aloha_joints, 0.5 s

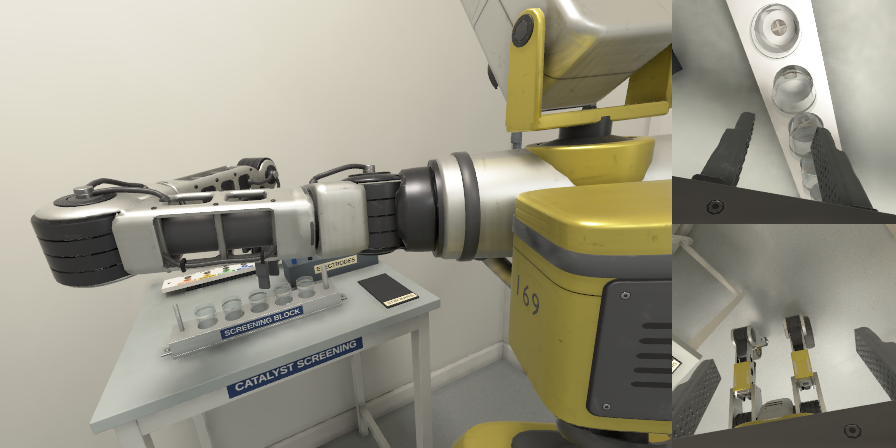R joints 136 33 -105 97 -51 98 -119, 384 -126 279, 0 0 -100, 0 -100 0, 110. L joints 81 118 -73 132 -85 95 -74, 212 455 91, 0 6 -100, -100 -4 0, 47. Torso joints 349. Base. Camera -318 195 346, 94 19 -27, 17 -98 -11
[1.417, 2.062, -1.282, 2.298, -1.477, 1.652, -1.287, 0.43, 2.379, 0.573, -1.828, 1.687, -0.886, 1.703, -2.071, 1.00, 0.349, 0.000, 0.000, 0.000]

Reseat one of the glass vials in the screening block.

[1.391, 2.012, -1.253, 2.318, -1.506, 1.715, -0.842, 0.43, 2.379, 0.573, -1.828, 1.686, -0.886, 1.703, -2.071, 1.00, 0.349, 0.000, 0.000, 0.000]
